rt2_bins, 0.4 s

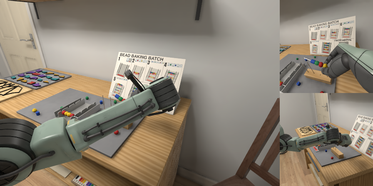R 578 -228 896, 12 72 -68, 99 -16 0, 4, tips 20 40 148, 21 74 150, 9 54 76, -13 52 68. Base. Camera 90 -430 1208, 85 27 -45, 30 -95 1

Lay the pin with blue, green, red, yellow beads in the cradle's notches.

0 109 149 130 118 137 128 255 128 128 128 128 128 128 128 128 128 128 128 128 128 128 128
